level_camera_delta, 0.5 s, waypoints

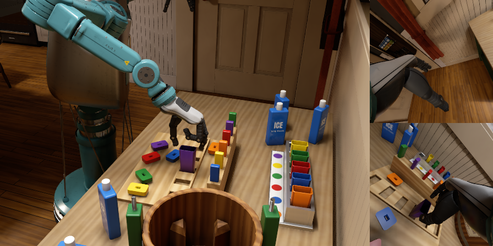R 11 518 835, 0 100 0, 97 0 -26, 36, tips 15 11 124, 15 82 126, 7 44 74. L -26 325 1626, 0 100 0, -98 0 -18, 96, tips 15 12 123, 21 -106 124, 4 -106 125. Base. Camera 628, 0 48 88, 100 0 0

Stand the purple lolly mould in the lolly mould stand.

R500526500500501499501t500500500i500501500m500500500 L500500500 B500500500
